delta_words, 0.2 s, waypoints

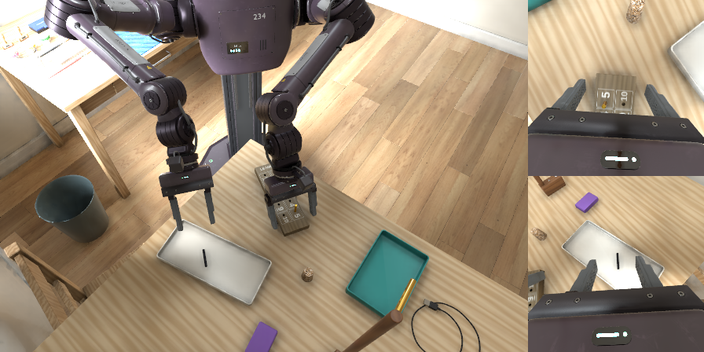R -149 708 368, 18 69 -70, -97 0 -24, 61. L 81 781 420, 16 89 -42, -93 0 -36, 96. Camera 820, 1 82 57, 100 -1 0

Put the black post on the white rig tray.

R left 1 up 6 away 3 tipaway 0 open 9 L left 2 up 38 away 6 tipaway 0
